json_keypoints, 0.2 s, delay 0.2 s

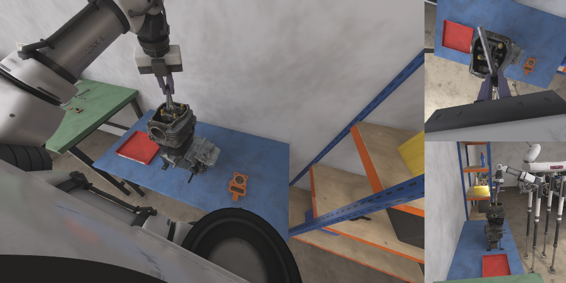R 580 310 555, 15 10 -98, 51 -86 -1, 13. Base. Head 21 50. Camera 242 28 795, 60 23 -77, 36 -93 0
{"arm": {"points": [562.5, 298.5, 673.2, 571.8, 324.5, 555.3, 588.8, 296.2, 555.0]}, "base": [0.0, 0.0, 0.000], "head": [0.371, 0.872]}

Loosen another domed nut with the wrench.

{"arm": {"points": [562.4, 299.8, 666.8, 575.4, 320.4, 548.9, 585.7, 303.3, 548.7]}, "base": [-0.1, 0.1, 0.000], "head": [0.373, 0.871]}
